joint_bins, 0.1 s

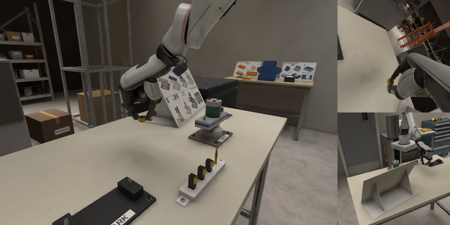R joints 36 33 89 41 30 -105, 698 -376 119, 13 -33 -94, 96 28 4, 9, tips 22 45 176, 22 87 178, 9 63 89, -14 60 80, -31 60 72. Torso joints 538. Base. Camera 417 90 296, 36 -88 -30, -93 -38 0

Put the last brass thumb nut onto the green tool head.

135 122 133 129 131 123 0 128 128 128 128 128 128 128 128 128 128 128 128 128 128 128 128 128 128 128
